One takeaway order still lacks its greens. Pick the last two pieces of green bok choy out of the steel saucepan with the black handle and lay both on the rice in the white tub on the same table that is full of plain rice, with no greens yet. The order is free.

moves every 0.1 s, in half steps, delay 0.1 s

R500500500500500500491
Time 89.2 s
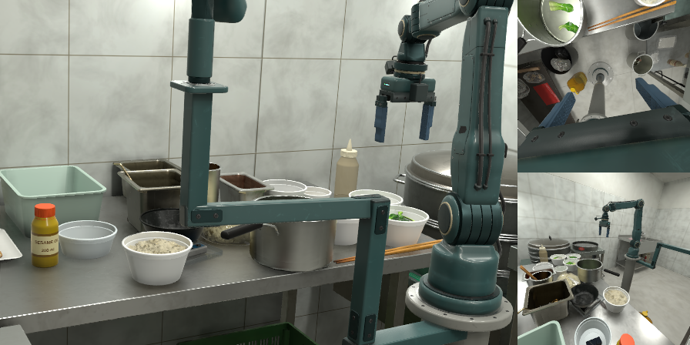C513 R578569637500600500587500549110

R489508505500492500500
R475520510500480500481
R456538518500464500500
R441550524500452500491
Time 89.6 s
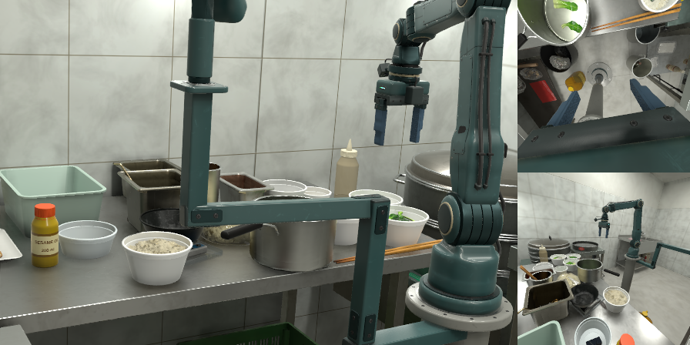C513 R574571639500600500582500557091

R431558529500444502500
R427560531500442502490
R427560529502442502500
R427560529502442502491
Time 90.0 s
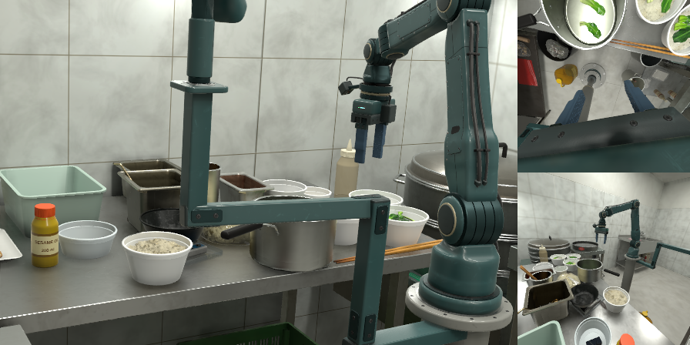C513 R559585645500600500550501587072

R427560529502442502500
R427562531500442500490
R431562529500442500500
R431564529502442502491
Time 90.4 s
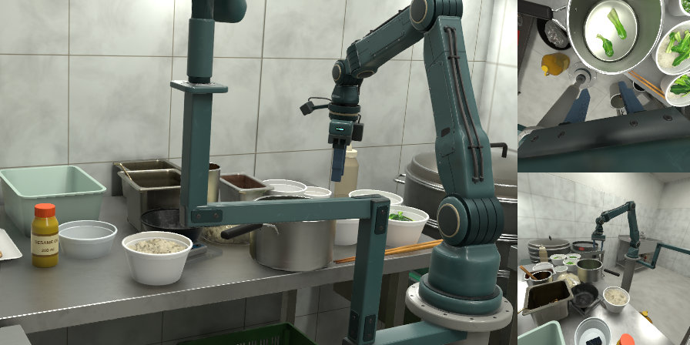C513 R544598652500600499510501599053

R433564528502442502500
R435568526500442502500
R444574523500444500500
R452580519502444502500
